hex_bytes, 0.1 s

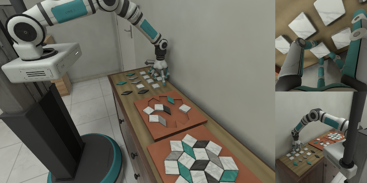R 137 490 878, 0 100 0, 90 0 43, 47, tips 0 -32 147, 107 -34 134, 19 26 147, -18 26 146, -108 -35 133. Base. Camera 1315, -4 57 82, 100 6 0

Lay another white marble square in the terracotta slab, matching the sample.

7ED7F07B3800800800CBC8008008007EA80780C80080080080080080081880780D800800800
